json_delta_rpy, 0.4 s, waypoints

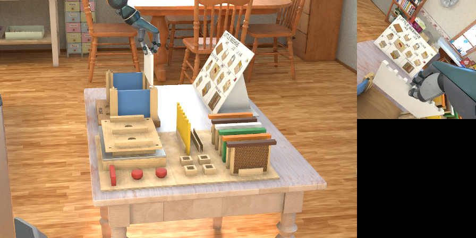R -66 -697 266, -2 -2 -100, -18 -98 2, 2, tips 15 37 124, 23 55 126, 7 55 125. Base. Camera -2022 -47 804, 86 -34 -37, -36 -93 2

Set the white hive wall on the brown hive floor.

{"arm": {"position": {"x": 6.0, "y": -6.7, "z": 0.0}, "rotation": {"roll": 0.1, "pitch": 0.0, "yaw": 0.7}, "grip": 0.00, "thumb": {"thumb_x": 2.1, "thumb_y": 20.0, "thumb_z": -7.7}, "index": {"index_x": -1.7, "index_y": -10.5, "index_z": -4.2}, "middle": {"middle_x": -1.0, "middle_y": -9.7, "middle_z": -4.8}}, "base": {"forward": 0.1, "left": 0.0, "turn_left": 0.0}}
